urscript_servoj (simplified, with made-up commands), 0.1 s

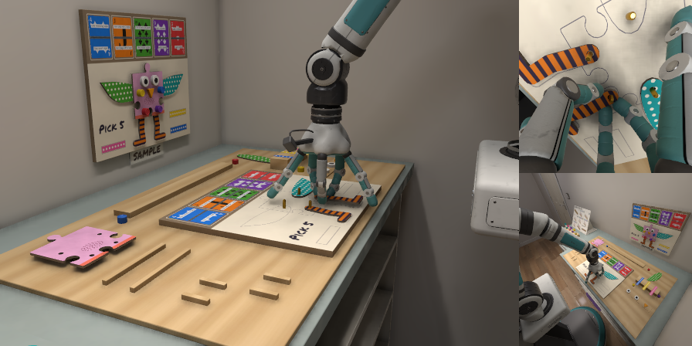R joints -1 13 132 0 35 80, 441 8 36, 0 0 -100, 19 -98 0, 18, tips 0 -18 147, 101 -33 139, 10 14 147, -9 13 147, -98 -32 141. Torso joints 642. Base. Camera 171 903 336, 40 -88 -27, -91 -42 0
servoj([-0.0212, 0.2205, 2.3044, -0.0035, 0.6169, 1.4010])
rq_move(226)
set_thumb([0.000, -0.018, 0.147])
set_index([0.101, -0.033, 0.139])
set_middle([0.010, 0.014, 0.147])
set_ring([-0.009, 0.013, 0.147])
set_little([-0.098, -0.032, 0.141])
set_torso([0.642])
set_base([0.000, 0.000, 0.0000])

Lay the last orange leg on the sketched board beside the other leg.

rq_move(250)
set_thumb([0.000, -0.015, 0.146])
set_index([0.103, -0.034, 0.138])
set_middle([0.009, 0.012, 0.146])
set_ring([-0.009, 0.011, 0.146])
